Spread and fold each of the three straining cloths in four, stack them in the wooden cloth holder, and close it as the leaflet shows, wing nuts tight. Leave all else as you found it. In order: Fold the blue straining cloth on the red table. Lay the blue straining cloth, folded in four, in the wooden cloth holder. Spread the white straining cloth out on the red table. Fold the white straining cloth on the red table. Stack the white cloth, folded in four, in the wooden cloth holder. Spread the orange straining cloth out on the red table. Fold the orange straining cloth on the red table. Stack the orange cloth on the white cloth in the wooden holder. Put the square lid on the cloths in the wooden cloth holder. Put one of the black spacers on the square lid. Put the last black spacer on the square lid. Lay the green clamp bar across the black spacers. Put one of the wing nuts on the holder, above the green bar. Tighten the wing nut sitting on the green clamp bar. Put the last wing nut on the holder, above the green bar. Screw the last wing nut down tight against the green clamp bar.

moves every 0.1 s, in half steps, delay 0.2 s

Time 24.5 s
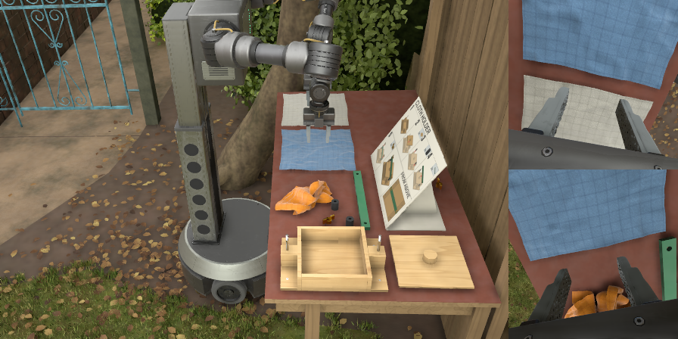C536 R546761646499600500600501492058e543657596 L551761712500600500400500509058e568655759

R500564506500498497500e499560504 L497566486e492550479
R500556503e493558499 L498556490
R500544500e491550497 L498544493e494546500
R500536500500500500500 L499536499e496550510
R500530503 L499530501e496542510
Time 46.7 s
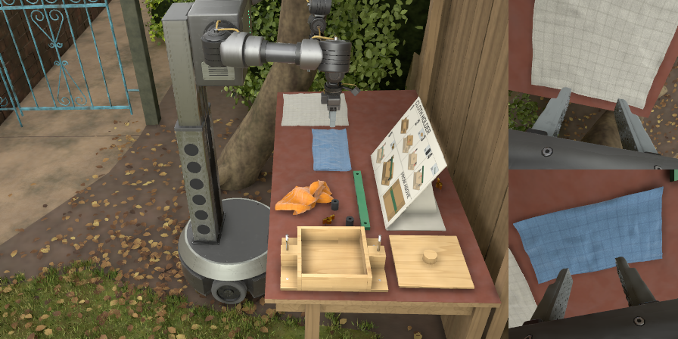C536 R563757677500600500493500400054e554664622 L557750776500600500400500507054e552652830

L501500499
hold
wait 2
R500528500
R499558501
R499584501
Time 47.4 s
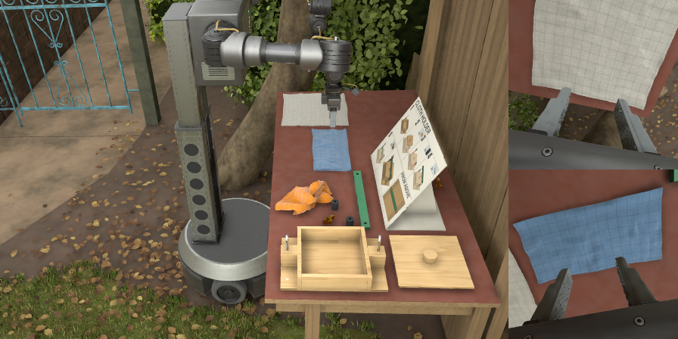C536 R563757677500600500493500400054e554664622 L557750776500600500400500507054e552652830

R500594503
R500588503
R499574501
R500556500
R499544499e496524507
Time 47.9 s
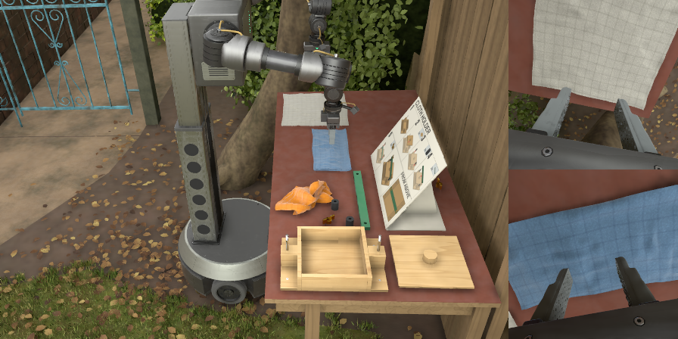C536 R563779677499600500493500400054e554679625 L557750776500600500400500507054e552652830

R500534500
R500526500
R500516500
R500506500
hold
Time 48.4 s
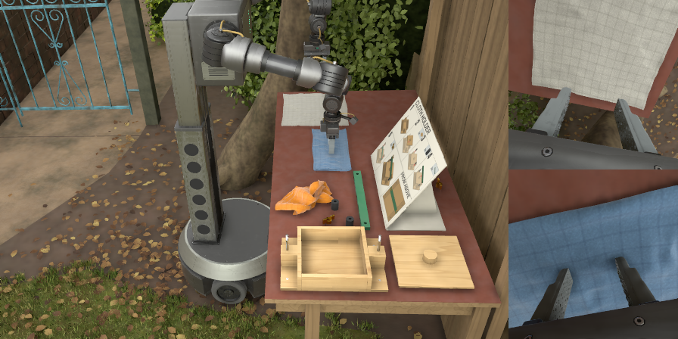C536 R563789677500600500493500400054e552686627 L557750776500600500400500507054e552652830

hold
R500502500500500500490
R500502500500500500490
R500502500500500500490
R500502500500500500490
hold
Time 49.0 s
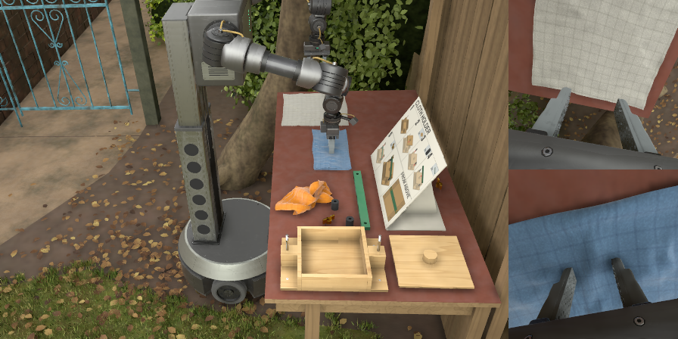C536 R563789677500600500493500400044e552686628 L557750776500600500400500507054e552652830

R499502499500500500497
hold
hold
R500502500500500500490
hold
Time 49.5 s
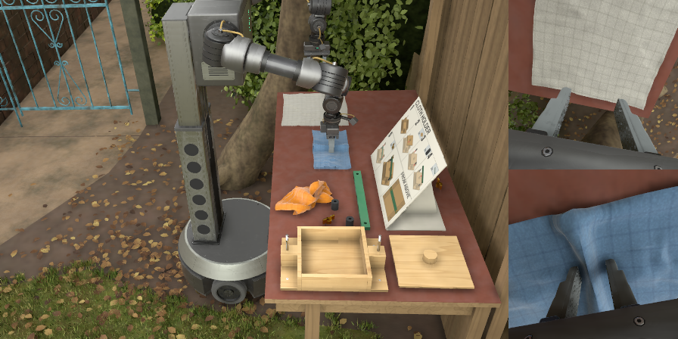C536 R563789677500600500493500400031e552686627 L557750776500600500400500507054e552652830

hold
hold
R500502500500500500490
R500502500500500500490
R499502499500500500494
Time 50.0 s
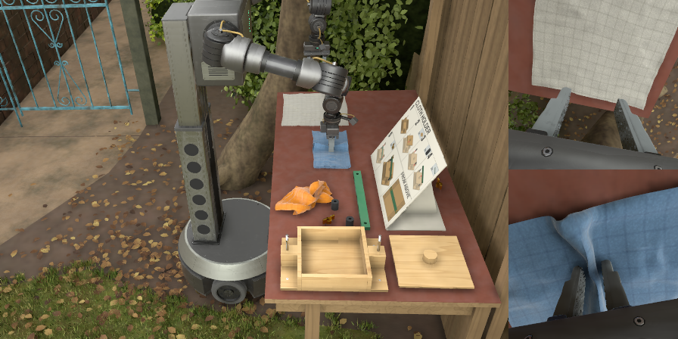C536 R563789677500600500493500400015e552686628 L557750776500600500400500507054e552652830

R499502499500500500494
R499502499500500500494
hold
hold
hold
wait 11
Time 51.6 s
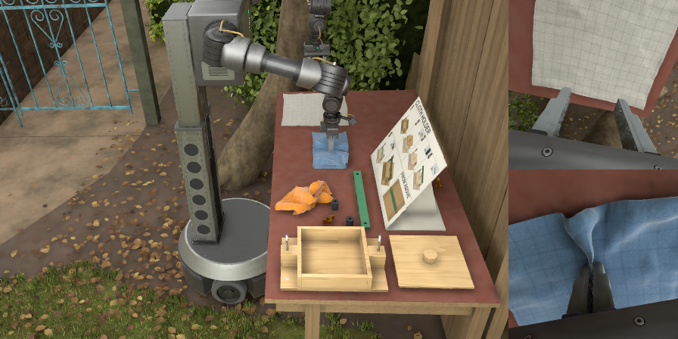C536 R563789677500600500493500400003e552686627 L557750776500600500400500507054e552652830

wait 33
R500494500
R500482500
R500468500
R499460499
R500458500
R500458500
R501456499
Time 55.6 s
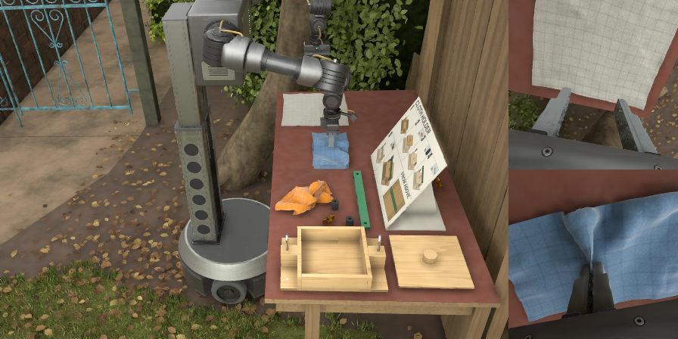C536 R563784677500600500493500400003e553683626 L557750776500600500400500507054e552652830

R500456500
R499458499
R500458500
R500458500
R499458499
